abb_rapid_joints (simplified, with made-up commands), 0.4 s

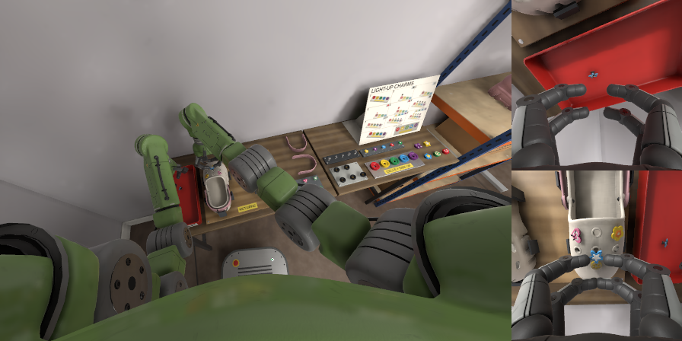R joints -37 50 21 18 143 119 77, 527 161 111, -15 -3 -99, -18 98 0, 16, tips 18 -16 132, 18 16 132, -18 6 130, -18 -6 130. L joints 15 -11 51 71 45 -140 26, 468 337 85, 0 14 -99, -98 18 3, 26, tips 19 20 131, 18 -21 131, -18 -18 130, -18 18 130. Torso joints 755. Base. Head -5 60. Camera 100 -4 775, 50 -4 -87, -9 -100 0
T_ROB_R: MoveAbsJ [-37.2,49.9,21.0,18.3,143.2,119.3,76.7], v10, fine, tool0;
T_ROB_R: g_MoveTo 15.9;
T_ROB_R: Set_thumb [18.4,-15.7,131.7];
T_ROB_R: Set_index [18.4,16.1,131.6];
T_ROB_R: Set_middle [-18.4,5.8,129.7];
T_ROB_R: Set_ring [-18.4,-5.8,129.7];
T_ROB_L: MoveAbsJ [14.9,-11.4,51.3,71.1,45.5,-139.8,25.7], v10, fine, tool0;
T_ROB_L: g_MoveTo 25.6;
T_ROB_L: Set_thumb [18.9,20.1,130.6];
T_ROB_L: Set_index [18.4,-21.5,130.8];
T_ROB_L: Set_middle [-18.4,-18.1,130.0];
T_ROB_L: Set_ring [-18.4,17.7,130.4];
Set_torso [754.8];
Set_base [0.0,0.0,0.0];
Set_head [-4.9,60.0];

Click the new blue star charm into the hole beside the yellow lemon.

T_ROB_R: MoveAbsJ [-37.1,49.7,21.4,18.4,143.1,119.5,76.6], v10, fine, tool0;
T_ROB_R: g_MoveTo 0.9;
T_ROB_R: Set_thumb [18.4,-4.7,125.3];
T_ROB_R: Set_index [18.4,-0.7,122.4];
T_ROB_R: Set_middle [-18.4,-6.2,121.7];
T_ROB_R: Set_ring [-18.4,6.2,121.8];
T_ROB_L: MoveAbsJ [14.3,-13.1,55.8,71.7,51.3,-147.4,18.1], v80, fine, tool0;
T_ROB_L: g_MoveTo 22.2;
T_ROB_L: Set_thumb [18.9,19.1,130.7];
T_ROB_L: Set_index [18.4,-19.7,130.7];
T_ROB_L: Set_middle [-18.4,-18.4,130.0];
T_ROB_L: Set_ring [-18.4,18.3,130.3];
Set_base [-0.1,-0.1,0.0];
Set_head [-4.8,59.9];
